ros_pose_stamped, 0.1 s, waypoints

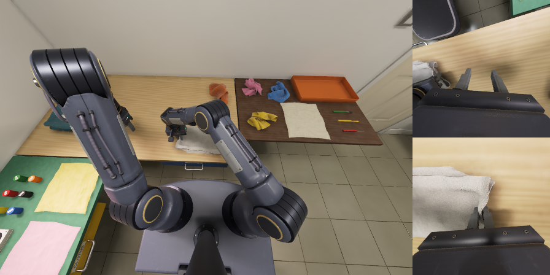R 460 190 777, 1 -7 -100, -7 99 -7, 10. L 421 429 941, 0 0 -100, 33 94 0, 46. Base. Head 3 60. Camera 39 6 1545, 49 2 -87, 5 -100 0
right_pose: {position: {x: 0.4601, y: 0.1902, z: 0.7772}, orientation: {x: -0.037, y: 0.999, z: -0.035, w: 0.003}}
right_gripper: {position: 0.0098}
left_pose: {position: {x: 0.4206, y: 0.4290, z: 0.9415}, orientation: {x: 0.169, y: 0.986, z: -0.001, w: 0.001}}
left_gripper: {position: 0.0463}
base: {forward: 0.0000, left: 0.0000, turn_left: 0.000}
head: {pan: 0.051, tilt: 1.052}

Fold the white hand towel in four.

right_pose: {position: {x: 0.4592, y: 0.1860, z: 0.7733}, orientation: {x: -0.037, y: 0.999, z: -0.038, w: 0.000}}
right_gripper: {position: 0.0050}
left_pose: {position: {x: 0.4208, y: 0.4290, z: 0.9414}, orientation: {x: 0.173, y: 0.985, z: 0.000, w: 0.001}}
base: {forward: -0.0003, left: -0.0005, turn_left: 0.000}
head: {pan: 0.054, tilt: 1.052}
